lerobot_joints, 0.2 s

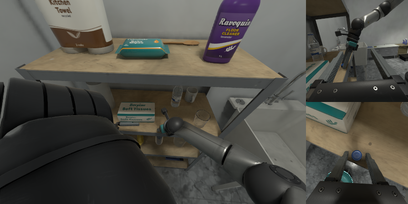R joints 58 -15 -108 65 -130 45 32, 322 263 912, 19 42 -89, 91 -42 0, 50. L joints -40 17 38 78 137 -95 59, 158 298 1018, 71 -69 12, -69 -72 -1, 80. Torso joints 429. Head 49 46. Camera 63 60 1479, 46 52 -72, 75 -66 0
{"right_j1.pos": 58.3, "right_j2.pos": -14.5, "right_j3.pos": -108.4, "right_j4.pos": 65.0, "right_j5.pos": -130.3, "right_j6.pos": 45.3, "right_j7.pos": 32.0, "right_grip.pos": 63, "left_j1.pos": -40.3, "left_j2.pos": 17.0, "left_j3.pos": 37.8, "left_j4.pos": 78.5, "left_j5.pos": 136.9, "left_j6.pos": -94.7, "left_j7.pos": 59.2, "left_grip.pos": 100, "t1.pos": 428.5, "pan.pos": 48.8, "tilt.pos": 46.0}

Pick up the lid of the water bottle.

{"right_j1.pos": 58.2, "right_j2.pos": -14.6, "right_j3.pos": -108.4, "right_j4.pos": 64.7, "right_j5.pos": -129.9, "right_j6.pos": 45.1, "right_j7.pos": 31.6, "right_grip.pos": 63, "left_j1.pos": -40.2, "left_j2.pos": 17.0, "left_j3.pos": 37.8, "left_j4.pos": 78.5, "left_j5.pos": 136.9, "left_j6.pos": -94.7, "left_j7.pos": 59.2, "left_grip.pos": 100, "t1.pos": 428.4, "pan.pos": 48.8, "tilt.pos": 46.0}
